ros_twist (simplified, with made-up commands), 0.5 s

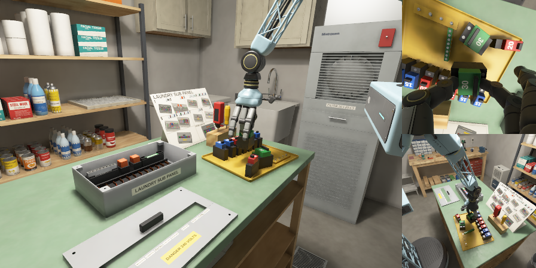R 548 -282 145, 0 4 -100, 3 100 4, 35, tips 0 -30 175, 30 94 176, 0 28 177, -30 95 176. Camera 252 626 424, 47 -82 -31, -86 -50 1

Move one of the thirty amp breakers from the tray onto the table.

twist: {linear: {x: 0.072, y: 0.244, z: 0.000}, angular: {x: 0.00, y: -0.02, z: 0.32}}
gripper: {position: 0.020}
thumb: {thumb_x: 0.000, thumb_y: 0.000, thumb_z: 0.000}
index: {index_x: 0.000, index_y: 0.000, index_z: 0.000}
middle: {middle_x: 0.000, middle_y: 0.000, middle_z: 0.000}
ring: {ring_x: 0.000, ring_y: 0.000, ring_z: 0.000}
